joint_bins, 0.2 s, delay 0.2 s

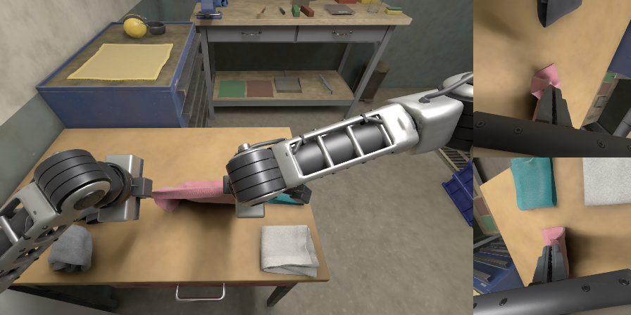R joints 82 19 -104 123 47 -88 18, 373 -20 949, 47 1 -88, -88 -1 -48, 3. L joints 11 40 -28 140 24 -102 -41, 367 200 950, 47 1 -88, 88 2 47, 3. Torso joints 477. Base. Head 0 49. Camera 118 0 1347, 66 0 -75, 0 -100 0

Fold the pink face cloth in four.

122 129 127 128 132 132 127 3 124 128 127 126 133 125 129 0 128 128 128 128 128 128
